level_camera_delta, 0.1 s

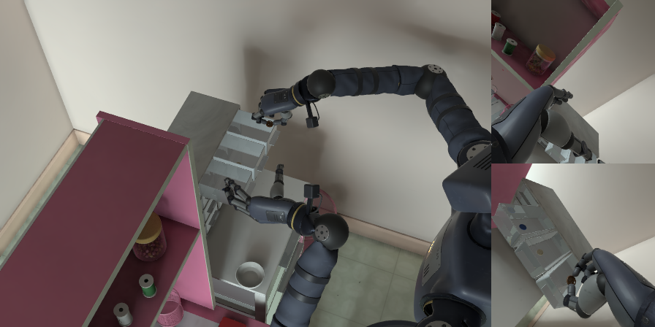R 39 1331 1101, -13 98 16, -99 -14 2, 8, tips 18 30 107, 18 62 108, 6 45 64, -10 42 57, -22 41 52. L -2 1105 765, -23 21 95, 96 -11 26, 96, tips 15 12 123, 21 -106 124, 4 -106 125, -13 -107 122, -28 -104 102. Camera 1663, -2 81 59, 100 2 0

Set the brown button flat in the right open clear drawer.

R471511511488501490492t500503498i500496498m500500500r500500500l500500500 L500500500500500500500
